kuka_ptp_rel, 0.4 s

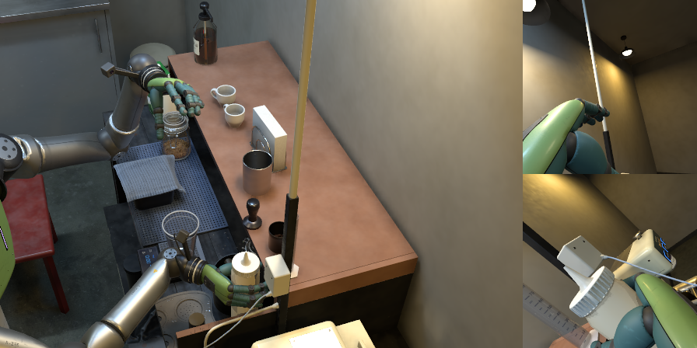R joints 53 -7 -71 66 -44 -83 172, 699 101 1062, 94 33 -2, 34 -94 7, 54, tips 15 8 124, 21 75 125, 4 77 125, -12 77 122, -28 93 108. L joints 49 47 6 113 99 -61 14, 482 231 1394, 32 -82 -47, -58 23 -79, 96, tips 15 12 123, 21 -106 124, 4 -106 125, -13 -107 122, -28 -104 102. Camera 756 -840 2243, -5 74 -67, 99 10 3

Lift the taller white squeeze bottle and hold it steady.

R: GRIP(49.8)
R: SET_index({index_x 0.0, index_y 2.5, index_z 0.0})
R: SET_middle({middle_x 0.0, middle_y -6.3, middle_z 0.0})
R: SET_ring({ring_x 0.0, ring_y -6.2, ring_z 0.0})
L: PTP_REL {A1 10.87, A2 -5.06, A3 -9.79, A4 -7.57, A5 3.38, A6 -7.22, A7 -14.28}
L: GRIP(91.2)
L: SET_thumb({thumb_x 0.0, thumb_y -6.4, thumb_z 2.1})
L: SET_index({index_x 0.0, index_y 3.4, index_z 1.1})
L: SET_middle({middle_x 0.0, middle_y 1.5, middle_z 0.0})
L: SET_ring({ring_x 0.0, ring_y 6.8, ring_z 0.0})
L: SET_little({little_x 0.1, little_y 4.5, little_z 2.3})
